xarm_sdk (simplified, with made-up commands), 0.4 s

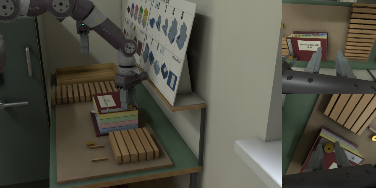R 587 -132 884, -1 -1 -100, -75 -66 1, 31. L 455 74 1055, 0 0 -100, 13 99 0, 36. Base. Camera 374 -1288 1391, 21 91 -37, 97 -23 -2
right.set_servo_cartesian([587.0, -132.5, 883.7, 179.3, -0.1, -48.6])
right.set_gripper_position(278)
left.set_servo_cartesian([454.8, 74.5, 1055.5, -179.9, 0.0, 172.5])
left.set_gripper_position(327)
base.move(0.0, 0.0, 0.0)

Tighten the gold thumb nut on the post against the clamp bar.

right.set_servo_cartesian([587.7, -132.5, 883.3, 179.3, 0.0, -42.8])
left.set_servo_cartesian([454.7, 74.3, 1055.5, -180.0, 0.0, 172.5])
base.move(-0.1, 0.1, 0.0)
